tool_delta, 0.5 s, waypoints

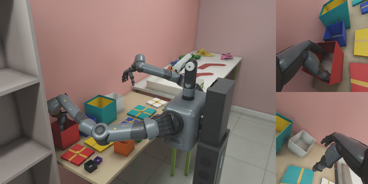R -68 705 1722, 0 100 0, -70 0 72, 86, tips 17 -5 124, 28 97 125, 6 98 125, -17 98 121. L -455 823 1270, 1 100 -5, 8 -5 -100, 88, tips 17 5 124, 28 -99 125, 6 -99 124, -17 -99 121. Base. Camera 1698, 0 42 91, 100 -1 0

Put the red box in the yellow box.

R500500500500500500501t500500500i500501500m500500500r500500500 L500500507500500500505t499505499i500502501m500494500r500497500 B500500500
